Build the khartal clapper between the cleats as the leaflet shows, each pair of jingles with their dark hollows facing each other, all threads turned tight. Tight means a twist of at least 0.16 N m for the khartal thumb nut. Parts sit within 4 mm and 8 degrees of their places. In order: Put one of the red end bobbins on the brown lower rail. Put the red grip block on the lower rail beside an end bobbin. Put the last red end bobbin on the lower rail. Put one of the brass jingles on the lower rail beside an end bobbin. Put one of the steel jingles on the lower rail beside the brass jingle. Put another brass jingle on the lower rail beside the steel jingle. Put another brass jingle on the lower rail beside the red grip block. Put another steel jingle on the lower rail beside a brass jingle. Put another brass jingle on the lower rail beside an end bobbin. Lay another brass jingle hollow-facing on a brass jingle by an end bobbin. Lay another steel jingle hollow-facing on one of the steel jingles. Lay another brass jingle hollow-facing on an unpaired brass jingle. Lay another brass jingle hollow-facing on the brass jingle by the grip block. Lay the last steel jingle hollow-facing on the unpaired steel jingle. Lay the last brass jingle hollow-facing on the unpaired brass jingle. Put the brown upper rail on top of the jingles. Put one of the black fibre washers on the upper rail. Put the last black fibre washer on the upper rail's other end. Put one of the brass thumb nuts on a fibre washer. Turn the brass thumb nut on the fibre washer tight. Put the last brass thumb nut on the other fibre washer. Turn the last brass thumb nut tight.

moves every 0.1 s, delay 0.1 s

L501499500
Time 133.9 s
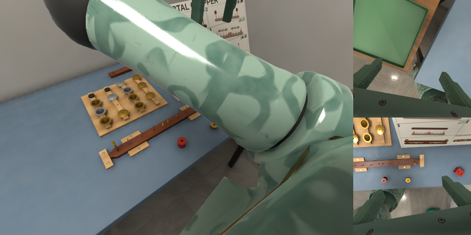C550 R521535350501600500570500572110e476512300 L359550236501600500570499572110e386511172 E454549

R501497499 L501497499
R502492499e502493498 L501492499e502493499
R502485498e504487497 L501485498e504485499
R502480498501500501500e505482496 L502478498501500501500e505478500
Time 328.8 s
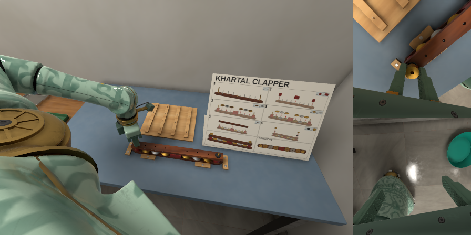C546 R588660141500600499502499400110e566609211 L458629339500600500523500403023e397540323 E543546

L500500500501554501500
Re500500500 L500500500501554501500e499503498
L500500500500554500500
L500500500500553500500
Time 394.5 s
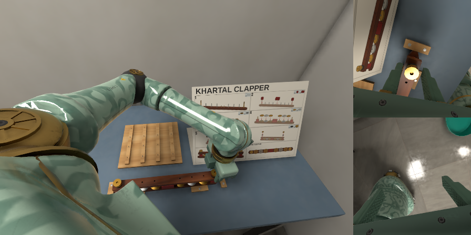C546 R588660141500600499502499400110e566609211 L530630307500600500539500408036e468563342 E543546

L500499500499446499500e500499500
L500500500499450499500
L499500500500469500500
hold
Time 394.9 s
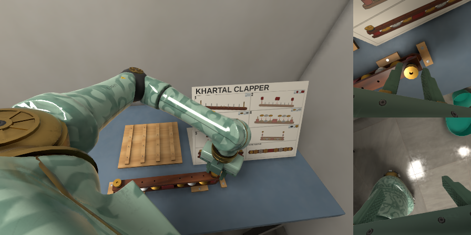C546 R588660141500600499502499400110e566609211 L531630307500600500591500459036e469562342 E543546

L500499499500499500500
hold
L500500500500500500464
hold
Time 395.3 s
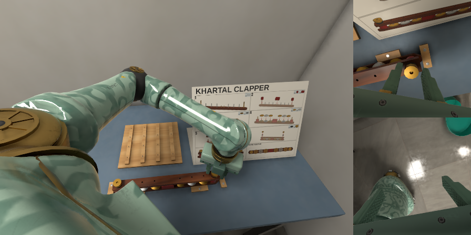C546 R588660141500600499502499400110e566609211 L531630307500600500593500463036e469562342 E543546

hold
hold
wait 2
L500500499500523500500
L500500499500546500500
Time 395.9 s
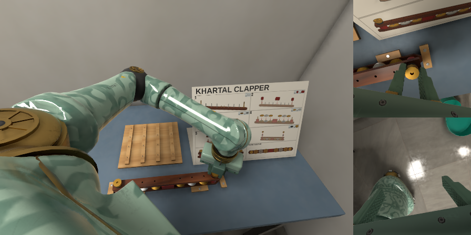C546 R588660141500600499502499400110e566609211 L531630307500600500587500450025e469562342 E543546

L500500499500554501500
L500500500500554501500
L499500500500554500500
L499500500501555500500
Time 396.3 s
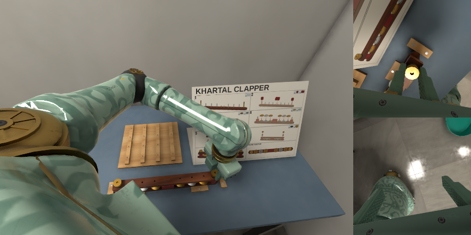C546 R588660141500600499502499400110e566609211 L531630307500600499523499403025e468564342 E543546

L499500500501555501500e499507497
L500500500501555501500
L500500500501554500500
L500500500501554500500
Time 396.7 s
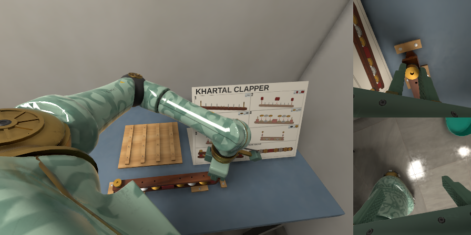C546 R588660141500600499502499400110e566609211 L531630307500600500444500417024e467567341 E543546

L500500500501555501500
L500500500501555501500
L500500500500554500500
L500500501500554500500
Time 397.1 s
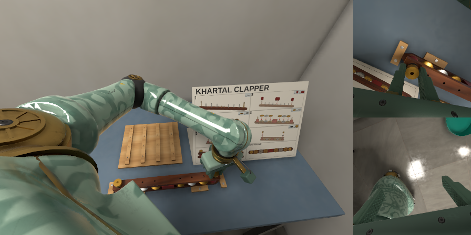C546 R588660141500600499502499400110e566609211 L531630307500600500401500485024e467568341 E543546

L500500501500555500500e498507498
L500500500500555500500
L500500500501555500500
L501500500501550500500
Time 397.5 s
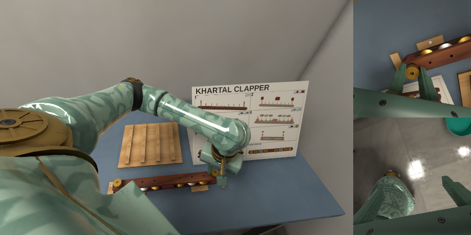C546 R588660141500600499502499400110e566609211 L530630307500600500422500563024e466570340 E543546

L501500500500531500500
L501500500500512500500
hold
hold
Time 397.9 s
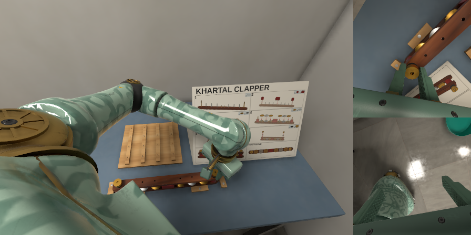C546 R588660141500600499502499400110e566609211 L530630307500600500442500581024e466570340 E543546

L501500500500522500500
L501500500500544501500
L500500499501552501500e499507496
L500500499500549500500
